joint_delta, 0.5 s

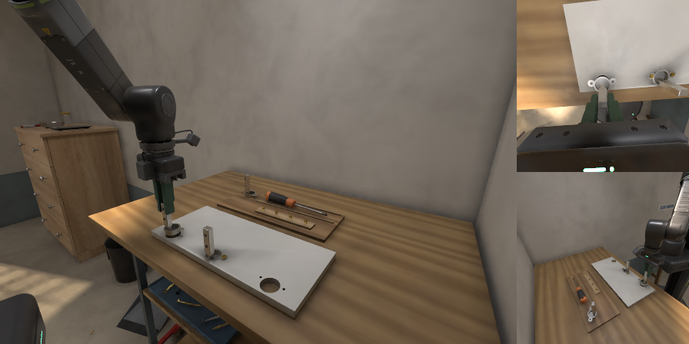R joints -39 33 107 0 40 25, 399 194 893, 0 0 -100, 24 -97 0, 16. Torso joints 455. Base. Camera 248 -323 1120, 61 74 -28, 77 -64 -1

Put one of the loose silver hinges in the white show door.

R500523504500472499484 B500500500
